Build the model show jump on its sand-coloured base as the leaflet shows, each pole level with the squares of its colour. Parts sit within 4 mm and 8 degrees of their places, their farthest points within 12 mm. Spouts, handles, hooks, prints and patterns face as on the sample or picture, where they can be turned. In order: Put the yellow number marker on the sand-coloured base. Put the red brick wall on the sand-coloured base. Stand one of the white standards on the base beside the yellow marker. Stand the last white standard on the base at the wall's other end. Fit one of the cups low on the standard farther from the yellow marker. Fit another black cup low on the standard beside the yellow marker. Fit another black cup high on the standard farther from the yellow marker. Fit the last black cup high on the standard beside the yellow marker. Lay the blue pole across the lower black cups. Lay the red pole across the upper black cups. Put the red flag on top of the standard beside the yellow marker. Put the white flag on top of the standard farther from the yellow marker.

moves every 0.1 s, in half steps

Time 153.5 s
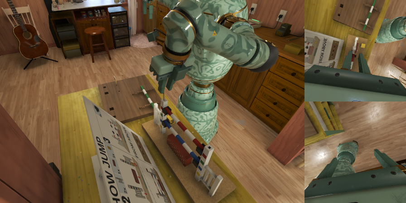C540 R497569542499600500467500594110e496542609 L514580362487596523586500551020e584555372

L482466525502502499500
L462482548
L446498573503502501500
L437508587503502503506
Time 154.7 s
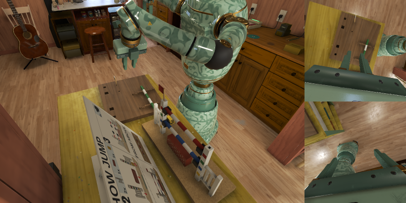C540 R497569542499600500467500594110e496542609 L479586410484593533590499544026e555560382

L436552585509506505500
L439556582508504503500
L444564578506504504500
L447570574504504505500
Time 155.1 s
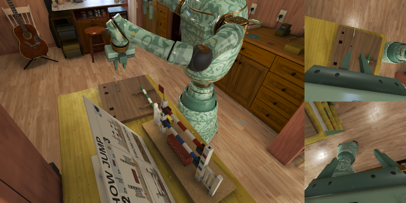C540 R497569542499600500467500594110e496542609 L466598428484591539591499541026e543567391

L452574566504502505500
L459572556503502503500
L473558539
L484540524501500502500
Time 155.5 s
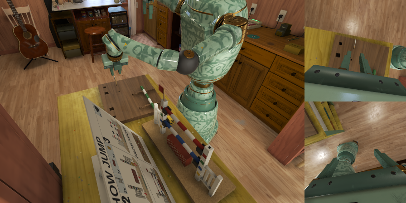C540 R496569542499600500467500594110e496542609 L457613440483590541592499539026e536575400

L493522509
hold
hold
hold
hold
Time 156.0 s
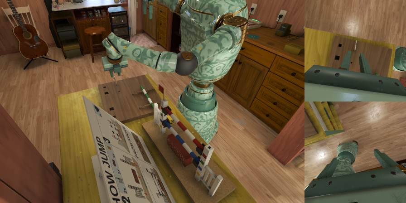C540 R497569542499600500467500594110e496542609 L456616441483589541592500539026e536577401

hold
hold
L497516508500496500500
L494534516502492499500
L491546521
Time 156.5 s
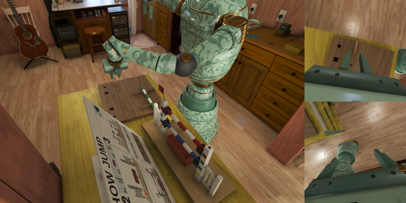C540 R497569542499600500467500594110e496542609 L455620443482589541591499542026e535579402

L490546522500496500500
L492538518
L495526513
L499512507
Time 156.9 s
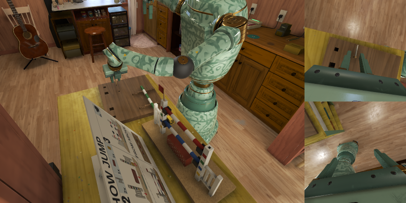C540 R497569542499600500467500594110e496542609 L454628447481589541590499543026e534583405

hold
hold
L500498500500500500474
hold
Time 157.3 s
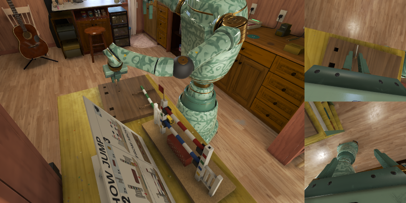C540 R497569542499600500467500594110e496542609 L454628447481589541590499543005e534583405

hold
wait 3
L502488499
L502474499
L501466497500498500500
